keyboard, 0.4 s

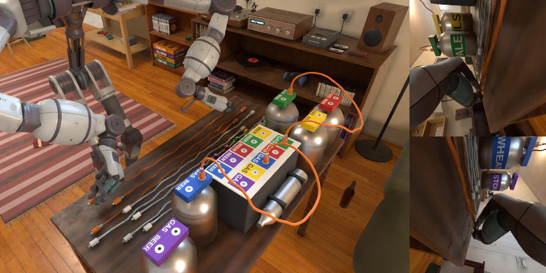R -372 736 595, -52 55 -65, 75 -7 -66, 2, tips 21 41 153, 24 72 154, 8 55 78. L 115 738 1150, 57 55 61, -76 7 65, 1, tips 21 -44 152, 24 -75 155, 9 -56 78. Base. Camera 781, -1 63 78, 100 1 0

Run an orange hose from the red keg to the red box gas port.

R> d10 r25 w6 e1 l1 x2 thumb 0 4 -2 index 1 -3 -1 L> a1 r30 s3 x1 thumb 0 -3 -1 index 1 4 -2
